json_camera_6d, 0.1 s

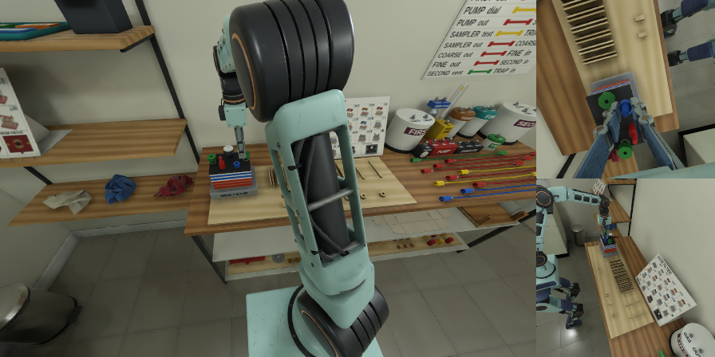R -95 -102 650, 1 69 72, 12 72 -69, 20. Base. Camera 638, 0 -69 -73
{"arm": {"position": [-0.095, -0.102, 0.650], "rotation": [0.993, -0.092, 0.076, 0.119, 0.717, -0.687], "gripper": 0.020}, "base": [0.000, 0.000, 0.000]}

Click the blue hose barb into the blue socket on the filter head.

{"arm": {"position": [-0.110, -0.103, 0.652], "rotation": [0.993, -0.088, 0.082, 0.120, 0.719, -0.685], "gripper": 0.000}, "base": [0.000, 0.000, 0.000]}
